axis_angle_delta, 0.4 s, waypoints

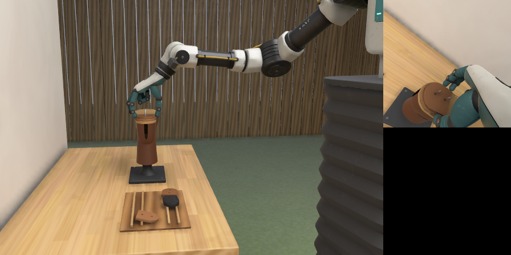R 471 -589 218, 1 -2 -100, 97 -23 1, 57, tips 15 11 124, 24 83 126, 5 82 125, -10 43 56, -22 42 51. Base. Camera 731 650 420, -31 -93 -20, -95 32 0

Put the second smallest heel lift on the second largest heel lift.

position: 0.0 0.0 0.5; gripper: 5.9; thumb: 0.0 -0.1 0.0; index: 0.0 0.1 0.0; middle: 0.1 0.1 0.0; ring: 0.0 -0.2 0.6; little: 0.1 -0.2 0.7
base: 0.0 0.0 0.0
